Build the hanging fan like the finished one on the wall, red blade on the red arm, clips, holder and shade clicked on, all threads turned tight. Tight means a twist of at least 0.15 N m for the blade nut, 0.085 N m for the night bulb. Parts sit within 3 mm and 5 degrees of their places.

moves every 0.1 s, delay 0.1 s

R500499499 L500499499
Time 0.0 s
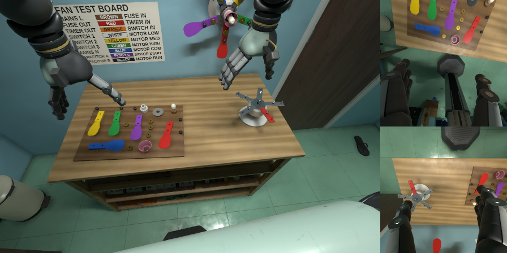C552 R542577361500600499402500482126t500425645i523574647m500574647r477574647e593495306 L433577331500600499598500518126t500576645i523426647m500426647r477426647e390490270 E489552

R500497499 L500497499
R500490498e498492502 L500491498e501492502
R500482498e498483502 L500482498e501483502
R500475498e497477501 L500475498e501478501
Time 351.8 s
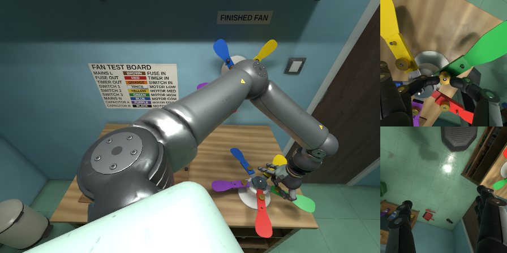C542 R631580221499600499457500590126t500425645i523574647m500574647r477574647e590496158 L588664335498600507521507402017t500520628i523397629m500486630r477399631e533546350 E564542

L497500499500513500500
hold
hold
hold
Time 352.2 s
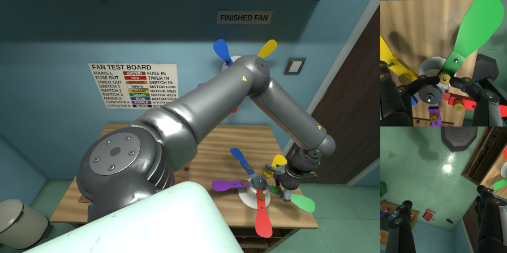C542 R631580221499600499457500590126t500425645i523574647m500574647r477574647e590496158 L588664335501600507491507401017t500520628i523397629m500486630r477399631e533544350 E564542

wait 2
Lt500495498m500509496r500498498
L497500499500499500500t500499500m500501500r500499500
Lt500501500m500499500
L497501499500496500500
L498499499500477500500t500502500m500499500r500500501
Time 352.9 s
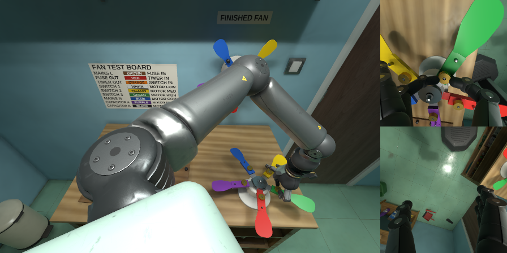C542 R631580221499600499457500590126t500425645i523574647m500574647r477574647e590496158 L588664335501600507492507401018t500520628i523397629m500485630r477400631e533544350 E564542

L498498500500457500500t500503500m500499500r500499500
L499497500499446499500t500506500m500495500
L498498500499445499500t500507500m500491500
L498499500500444500500r500499499
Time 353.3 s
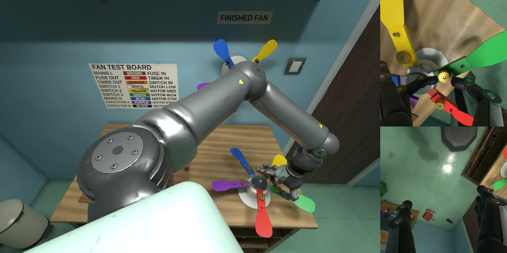C542 R631580221499600499457500590126t500425645i523574647m500574647r477574647e590496158 L588663335497600506552507415024t500523628i523397629m500482630r477399631e532548351 E564542

L498499499500444500500t500503501i500501500
L499499498500445499500
L499499499500444499500r500499499e497512502
L498499499499444499500
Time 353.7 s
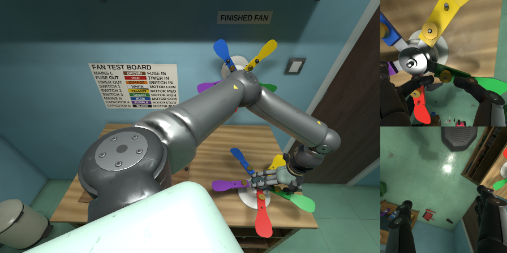C542 R631580221499600499457500590126t500425645i523574647m500574647r477574647e590496158 L587663335493600501598507482035t500527629i523398629m500475630r477398630e531554353 E564542

L499499499499444499500i500500501
L499500499499444500500
L500500499499445500500i500500501
L499500499500444500500e494509503
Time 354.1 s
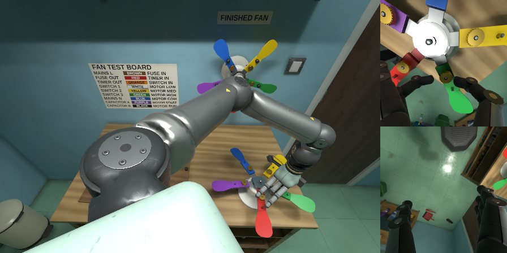C542 R631580221499600499457500590126t500425645i523574647m500574647r477574647e590496158 L588663334495600495579507560035t500527629i523397629m500475630r477398629e527560355 E564542

L499499499500444500500e493501504
L500499499500445499500
L500499499499444499500i500499499
L499499499499445500500e492510503
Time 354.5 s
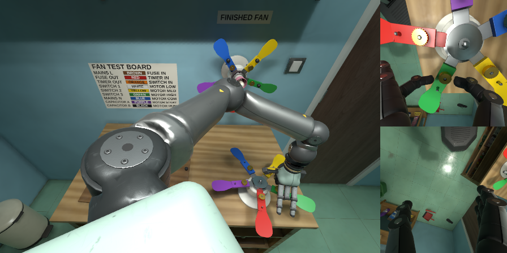C542 R631579221499600499457500590126t500425645i523574647m500574647r477574647e590496158 L588663334500600493508507599035t500527629i523399630m500475630r477398629e523562357 E564542

L499499500499445500500
L500499500500446499500
L500500500500444499500i500498498
L499500500499445500500e498508499
